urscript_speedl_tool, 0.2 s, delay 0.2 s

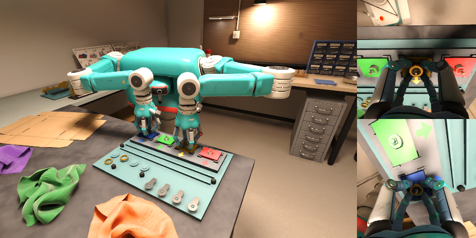R -133 375 635, 1 100 1, -100 1 10, 27, tips 0 -20 123, 20 0 123, 0 20 123, -21 0 123. L 23 376 543, -1 100 0, 97 1 24, 29, tips 0 21 123, 21 0 123, 0 -21 123, -21 0 123. Base. Camera 1221, -1 46 89, 100 3 0

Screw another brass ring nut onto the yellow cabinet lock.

speedl(in_tool([-0.003, -0.003, -0.003, 0.00, -0.02, -0.99]), a=5) # right
rq_move(193) # right
set_thumb([0.000, 0.000, 0.000]) # right
set_index([0.007, 0.000, 0.000]) # right
set_middle([0.000, 0.000, 0.000]) # right
set_ring([0.000, 0.000, 0.000]) # right
speedl(in_tool([-0.004, 0.003, 0.002, 0.00, -0.01, -1.00]), a=5) # left
rq_move(191) # left
set_thumb([0.000, 0.006, -0.001]) # left
set_index([0.005, 0.000, -0.001]) # left
set_middle([0.000, 0.000, 0.000]) # left
set_ring([0.000, 0.000, 0.000]) # left
set_base([0.000, 0.000, 0.00])
